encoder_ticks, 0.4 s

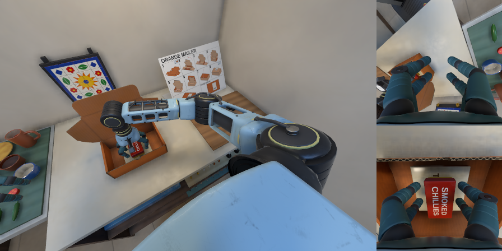R joints 63 20 -74 87 65 -95 -18, 478 -47 53, 0 0 -100, 17 99 0, 69, tips 19 -42 131, 19 42 131, -19 42 131, -19 -42 131. L joints 101 66 -96 103 107 -84 -94, 470 262 201, 0 -26 -97, 64 74 -20, 30, tips 19 23 131, 19 -23 131, -19 -23 131, -19 23 131. Torso joints 736. Base. Head -40 52. Camera 112 -47 579, 47 -40 -79, -64 -77 0
2768,2278,1212,3042,2784,970,1845,69,19,-42,131,19,42,131,-19,42,131,-19,-42,131,3197,2800,955,3215,3268,1094,980,30,19,23,131,19,-23,131,-19,-23,131,-19,23,131,736,0,0,2048,1594,2639

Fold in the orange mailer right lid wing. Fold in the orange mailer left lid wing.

2816,2311,1264,3111,2842,897,1832,55,19,-32,131,19,33,131,-19,33,131,-19,-33,131,3197,2800,955,3215,3268,1094,981,30,19,23,131,19,-23,132,-19,-23,132,-19,23,131,736,0,0,2048,1594,2639
